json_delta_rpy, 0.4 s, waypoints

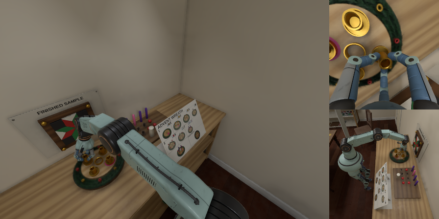R 680 178 88, 1 30 -95, 88 46 16, 23, tips 0 -19 146, 16 9 146, -18 10 147. Base. Camera 30 148 782, 56 -57 -60, -71 -70 0

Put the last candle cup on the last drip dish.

{"arm": {"position": {"x": -0.2, "y": -0.4, "z": -5.7}, "grip": 0.06, "thumb": {"thumb_x": -1.0, "thumb_y": 17.0, "thumb_z": -8.0}, "index": {"index_x": -15.0, "index_y": -7.0, "index_z": -7.0}, "middle": {"middle_x": 22.0, "middle_y": -16.0, "middle_z": -15.0}}, "base": {"forward": 0.0, "left": -0.1, "turn_left": 0.0}}
